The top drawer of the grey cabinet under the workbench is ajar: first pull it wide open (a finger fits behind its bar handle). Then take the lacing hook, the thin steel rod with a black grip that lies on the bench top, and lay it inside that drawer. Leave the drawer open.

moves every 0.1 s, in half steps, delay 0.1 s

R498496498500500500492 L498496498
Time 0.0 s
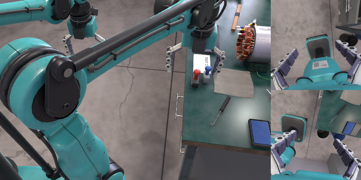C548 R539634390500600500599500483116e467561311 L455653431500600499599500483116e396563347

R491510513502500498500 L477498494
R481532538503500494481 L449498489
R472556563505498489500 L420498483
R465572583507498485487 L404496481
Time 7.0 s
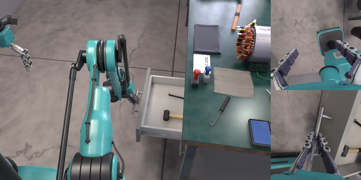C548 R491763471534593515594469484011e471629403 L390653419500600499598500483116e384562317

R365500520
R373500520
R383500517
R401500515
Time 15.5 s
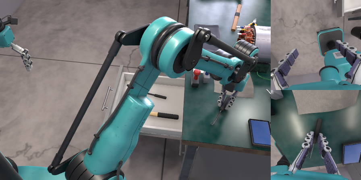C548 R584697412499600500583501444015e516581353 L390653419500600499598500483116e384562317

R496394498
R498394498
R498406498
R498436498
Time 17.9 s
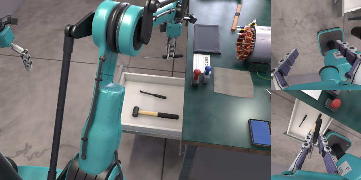C548 R531670456500600500504500400015e492575362 L390653419500600499598500483116e384562317

R431560555500536502500
R436586550500522502500
R449610541
R463624530
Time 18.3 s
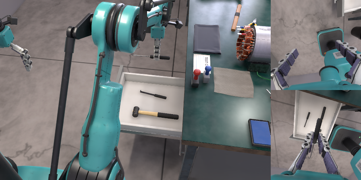C548 R519681466500600500484500401015e489580370 L390653419500600499598500483116e384562316

R476634518
R483638512
R487638509
R489638507
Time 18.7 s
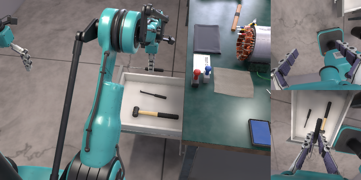C548 R515704469500600500483500401015e490590380 L390653419500600499598500483116e384562316

R489638507
R490638505
R492636505
R494636503
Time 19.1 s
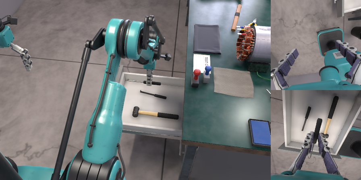C548 R513728471499600500483500401015e492603390 L390653419500600499599500483116e384562316

R496634502
R496630500
R498612500
R498594498
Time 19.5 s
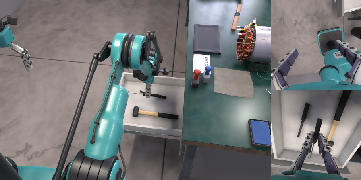C548 R513751471499600500484500401015e493619398 L390653420500600499598500483116e384562316

R498574498
R498558498
R500536498
hold
